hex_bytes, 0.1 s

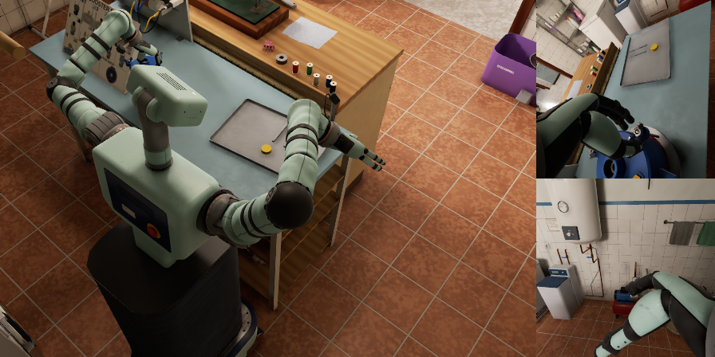R 258 958 839, 58 71 40, 59 -2 -81, 81, tips 13 -10 103, 18 89 104, 3 90 105. L -410 1180 1420, -18 98 -5, -95 -18 -25, 25, tips 13 -20 105, 21 -58 105, 6 -58 105. Base. Camera 1438, 1 79 62, 100 -1 0

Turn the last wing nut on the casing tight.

8008008008008008000008008008008008008008008008007F080C8017F586A526B0E800800800800800800800800800800800800
